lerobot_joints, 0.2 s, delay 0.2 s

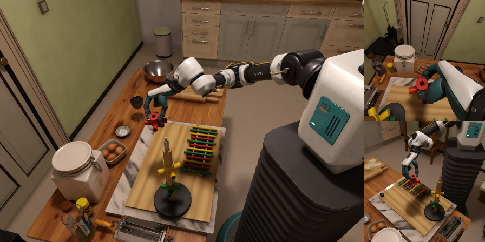R joints 4 56 132 30 -89 90, 448 -375 1118, 33 29 -90, 63 -78 -2, 30, tips 15 22 125, 25 66 126, 6 67 125, -10 43 56, -22 42 50. Torso joints 432. Base. Camera 573 282 1712, -24 -69 -69, -93 36 -3
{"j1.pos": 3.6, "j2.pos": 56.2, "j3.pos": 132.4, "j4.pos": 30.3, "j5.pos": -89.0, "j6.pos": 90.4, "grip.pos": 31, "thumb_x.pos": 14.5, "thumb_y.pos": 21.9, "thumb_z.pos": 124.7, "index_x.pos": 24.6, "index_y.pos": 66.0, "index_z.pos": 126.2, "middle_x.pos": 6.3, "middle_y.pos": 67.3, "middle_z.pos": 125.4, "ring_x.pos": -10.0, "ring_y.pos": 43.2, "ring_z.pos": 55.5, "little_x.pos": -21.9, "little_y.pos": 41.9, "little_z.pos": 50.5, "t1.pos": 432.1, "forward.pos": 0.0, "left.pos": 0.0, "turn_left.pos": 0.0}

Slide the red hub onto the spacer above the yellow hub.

{"j1.pos": 18.2, "j2.pos": 60.7, "j3.pos": 132.0, "j4.pos": 58.6, "j5.pos": -84.6, "j6.pos": 73.9, "grip.pos": 16, "thumb_x.pos": 15.8, "thumb_y.pos": 33.1, "thumb_z.pos": 122.8, "index_x.pos": 23.3, "index_y.pos": 58.1, "index_z.pos": 124.2, "middle_x.pos": 6.1, "middle_y.pos": 63.8, "middle_z.pos": 124.2, "ring_x.pos": -10.2, "ring_y.pos": 43.4, "ring_z.pos": 55.4, "little_x.pos": -21.5, "little_y.pos": 41.9, "little_z.pos": 50.4, "t1.pos": 432.1, "forward.pos": -0.1, "left.pos": -0.2, "turn_left.pos": 0.0}
